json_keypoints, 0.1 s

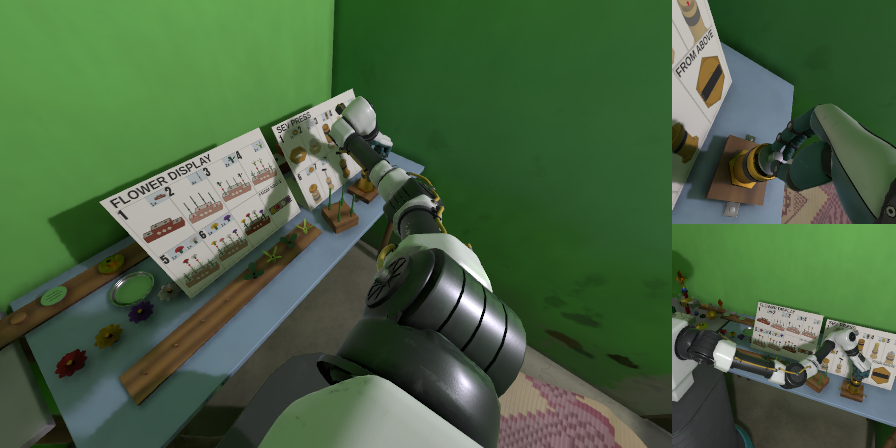R 357 -760 144, -1 0 -100, -30 -95 0, 7, tips 15 34 124, 24 57 126, 6 54 124, -10 43 56, -22 42 51. Base. Head -56 47. Camera 79 -73 642, 33 -56 -76, -83 -56 5
{"arm": {"points": [358.4, -759.9, 264.1, 361.4, -747.1, 144.1, 353.4, -772.6, 144.2], "thumb": [15.4, 33.7, 124.1], "index": [24.0, 57.2, 125.9], "middle": [6.1, 53.7, 124.3], "ring": [-10.3, 42.8, 55.8], "little": [-21.6, 41.7, 51.1]}, "base": [0.0, 0.0, 0.000], "head": [-0.979, 0.821]}

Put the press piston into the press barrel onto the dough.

{"arm": {"points": [359.1, -759.0, 259.0, 361.1, -749.4, 139.0, 355.1, -768.4, 139.0], "thumb": [17.8, 44.7, 121.0], "index": [22.5, 48.0, 123.0], "middle": [6.1, 53.1, 123.9], "ring": [-10.7, 42.4, 56.0], "little": [-21.1, 41.7, 51.1]}}
